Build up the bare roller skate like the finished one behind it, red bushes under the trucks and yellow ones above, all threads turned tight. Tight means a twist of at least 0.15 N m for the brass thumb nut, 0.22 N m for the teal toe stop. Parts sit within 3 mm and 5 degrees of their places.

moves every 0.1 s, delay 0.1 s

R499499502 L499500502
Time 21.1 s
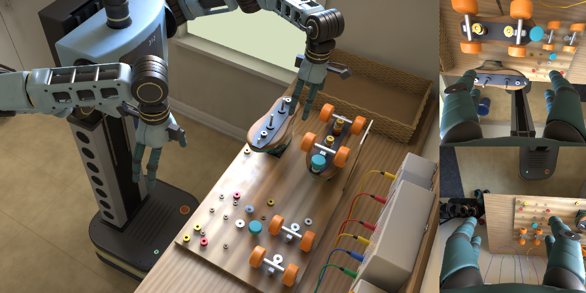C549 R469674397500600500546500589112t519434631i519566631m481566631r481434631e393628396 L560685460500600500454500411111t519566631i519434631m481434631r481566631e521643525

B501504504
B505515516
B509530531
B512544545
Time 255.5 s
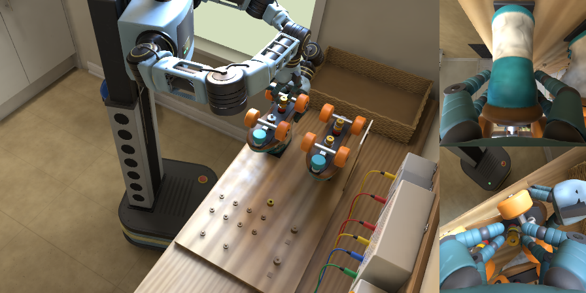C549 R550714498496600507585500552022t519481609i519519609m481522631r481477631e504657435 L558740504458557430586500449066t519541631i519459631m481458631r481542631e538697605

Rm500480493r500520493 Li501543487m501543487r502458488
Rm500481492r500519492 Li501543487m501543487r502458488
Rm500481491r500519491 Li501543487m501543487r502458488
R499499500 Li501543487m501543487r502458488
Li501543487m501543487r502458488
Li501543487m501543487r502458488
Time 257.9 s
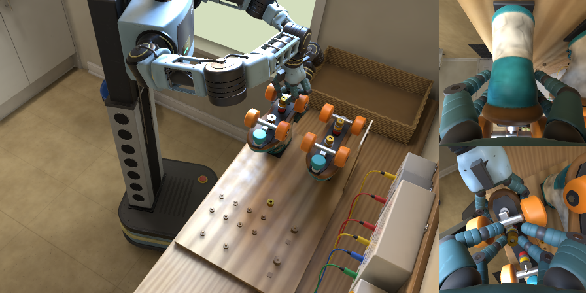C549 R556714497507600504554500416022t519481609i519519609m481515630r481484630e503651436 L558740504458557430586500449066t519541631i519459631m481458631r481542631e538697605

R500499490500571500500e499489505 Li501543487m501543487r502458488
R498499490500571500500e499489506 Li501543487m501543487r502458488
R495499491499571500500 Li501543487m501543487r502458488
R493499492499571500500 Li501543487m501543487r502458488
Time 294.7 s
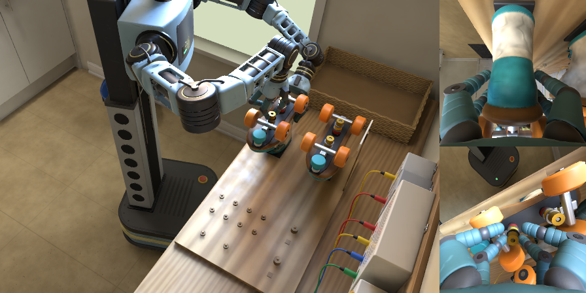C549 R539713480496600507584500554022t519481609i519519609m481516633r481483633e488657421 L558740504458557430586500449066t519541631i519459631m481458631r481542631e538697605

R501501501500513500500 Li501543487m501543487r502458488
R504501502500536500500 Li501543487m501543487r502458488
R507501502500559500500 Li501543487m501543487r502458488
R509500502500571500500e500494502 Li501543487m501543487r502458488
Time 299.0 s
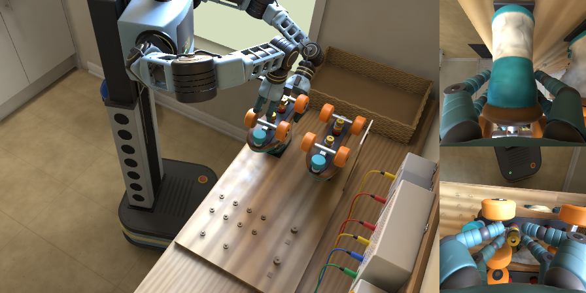C549 R538714478493600504543500590022t519481609i519519609m481522631r481478632e486641426 L558740504458557430586500449066t519541631i519459631m481458631r481542631e538697605

Li501543487m501543487r502458488
Li501543487m501543487r502458488
Li501543487m501543487r502458488
Li501543487m501543487r502458488
R499499499500487500500 Li501543487m501543487r502458488
R498499495500464500500e502503500 Li501543487m501543487r502458488
R498499492500442500500e503506499 Li501543487m501543487r502458488
R499500490500429500500e503507498 Li501543487m501543487r502458488
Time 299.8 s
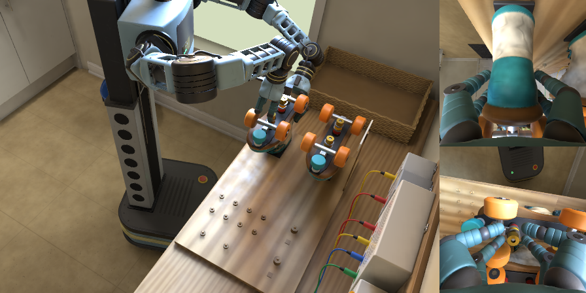C549 R538714477492600503530500595022t519481609i519519609m481523631r481478632e486642426 L558740504458557430586500449066t519541631i519459631m481458631r481542631e538697605

R501500490500425500500e503509497 Li501543487m501543487r502458488
R503499490500424500500e503508498 Li501543487m501543487r502458488
R505499492499424500500 Li501543487m501543487r502458488
R507499494499425500500 Li501543487m501543487r502458488
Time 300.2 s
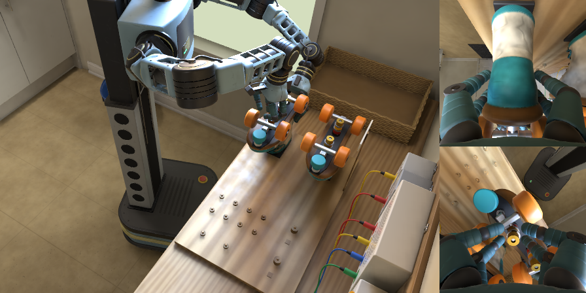C549 R538714474493600497449499586022t519481609i519519609m481523631r481478632e486644425 L558740504458557430586500449066t519541631i519459631m481458631r481542631e538697605

R509500496499425500500 Li501543487m501543487r502458488
R510499498500425500500e502506498 Li501543487m501543487r502458488
R510499500500424500500e502506498 Li501543487m501543487r502458488
R510499502500424499500e501506498 Li501543487m501543487r502458488
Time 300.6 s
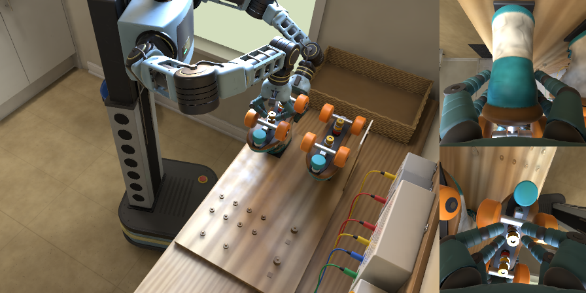C549 R541714472498600492401499515022t519481609i519519609m481523631r481478632e487647424 L558740504458557430586500449066t519541631i519459631m481458631r481542631e538697605

R509500505500424499500e501508497 Li501543487m501543487r502458488
R508500507500425499500e501508497 Li501543487m501543487r502458488
R506499509500425500500e502508498 Li501543487m501543487r502458488
R504499510500424500500e502508498 Li501543487m501543487r502458488
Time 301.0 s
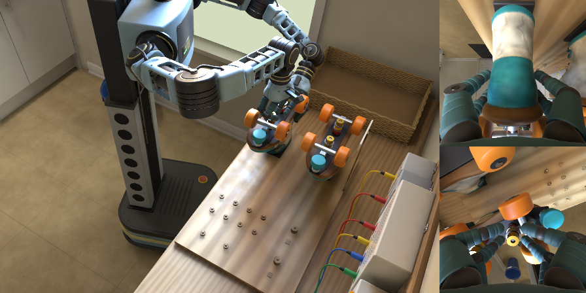C549 R545714473505600494426500433022t519481609i519519609m481523631r481478632e488649423 L558740504458557430586500449066t519541631i519459631m481458631r481542631e538697605

R502499511500424500500e502508498 Li501543487m501543487r502458488
R499500512500424500500e501508497 Li501543487m501543487r502458488
R497500511500425500500e502509498 Li501543487m501543487r502458488
R495500511500425500500e502509498 Li501543487m501543487r502458488
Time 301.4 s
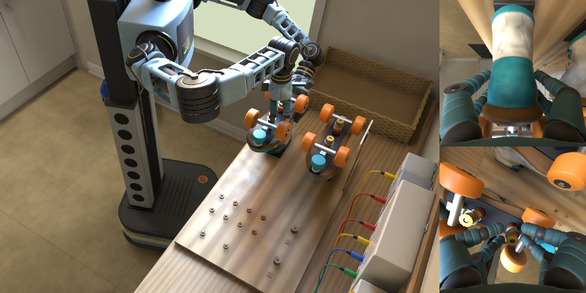C549 R546714476508600500505499400022t519481609i519519609m481523631r481478632e488652422 L558740504458557430586500449066t519541631i519459631m481458631r481542631e538697605

R493499509501425500500e501508498 Li501543487m501543487r502458488
R491499508501424500500e501508498 Li501543487m501543487r502458488
R489499506501424500500e501508498 Li501543487m501543487r502458488
R488500504500424500500e502508499 Li501543487m501543487r502458488
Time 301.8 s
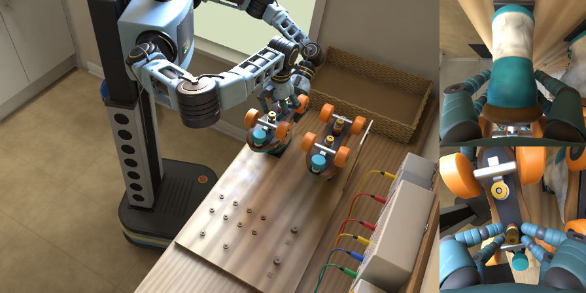C549 R545714479506600506573500432022t519481609i519519609m481523631r481478632e488655421 L558740504458557430586500449066t519541631i519459631m481458631r481542631e538697605

R488500502500424500500e502507499 Li501543487m501543487r502458488
R488500499500424500500e502506500 Li501543487m501543487r502458488
R490499498500438500500 Li501543487m501543487r502458488
R493499499500461500500 Li501543487m501543487r502458488
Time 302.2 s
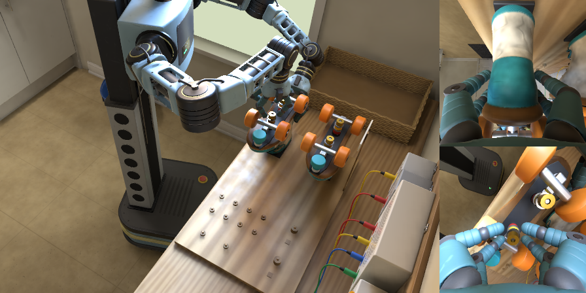C549 R541714480498600508597500525022t519481609i519519609m481523631r481478632e488657421 L558740504458557430586500449066t519541631i519459631m481458631r481542631e538697605

R497499500 Li501543487m501543487r502458488
Li501543487m501543487r502458488
Li501543487m501543487r502458488
Li501543487m501543487r502458488
